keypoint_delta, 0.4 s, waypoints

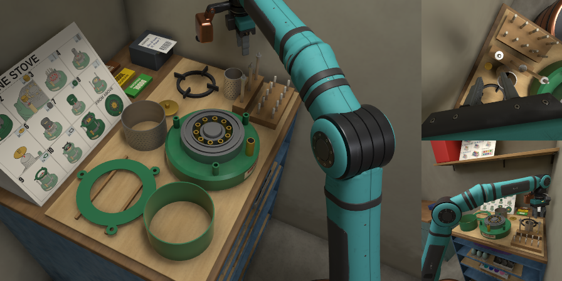R 100 663 958, 11 99 2, 26 -1 -97, 39. Camera 827, 0 75 66, 100 0 0

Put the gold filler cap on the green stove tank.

R499532512500500502503501503
